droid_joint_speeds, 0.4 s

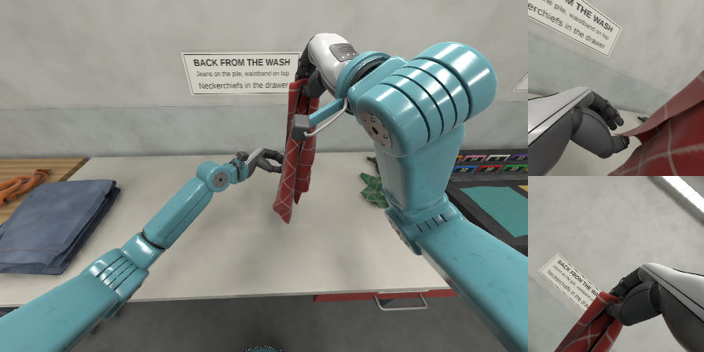R joints 65 12 -35 134 3 -100 37, 494 -77 1341, 75 13 -65, 64 10 76, 0, tips 17 44 122, 23 57 125, 5 53 123. L joints 43 12 -39 88 51 -38 61, 570 -63 1091, 0 -94 -34, -100 0 -1, 18, tips 16 -32 123, 21 -64 124, 4 -67 125. Torso joints 385. Base. Head 0 42. Camera 127 0 1448, 74 0 -67, 0 -100 0

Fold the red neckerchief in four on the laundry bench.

[0.00, 0.00, 0.00, 0.00, 0.00, 0.00, 0.00, 1.00, 0.000, 0.000, 0.000, 0.000, 0.000, 0.000, 0.000, 0.000, 0.000, 0.00, 0.00, 0.00, 0.00, 0.00, 0.00, 0.00, 0.73, -0.005, 0.036, 0.010, 0.000, -0.023, 0.005, 0.000, -0.007, 0.003, 0.000, 0.000, 0.000, 0.000, 0.00, 0.00]
